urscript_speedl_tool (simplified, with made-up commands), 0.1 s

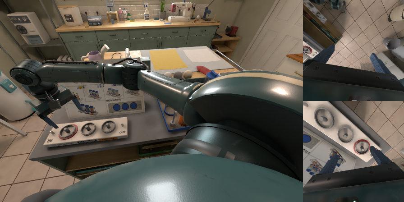R -353 386 288, -1 100 0, -52 0 -86, 98. L -509 197 -164, 0 100 0, -71 0 -71, 110. Base. Head -45 46. Camera 1403, 0 72 70, 100 0 0

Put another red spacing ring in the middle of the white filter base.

right: speedl(in_tool([0.154, -0.172, -0.038, -0.06, 0.07, -0.18]), a=5)
right: rq_move(28)
left: speedl(in_tool([0.000, 0.000, 0.000, 0.00, 0.00, 0.00]), a=5)
left: rq_move(0)
set_base([0.000, 0.000, 0.00])
set_head([0.00, 0.00])
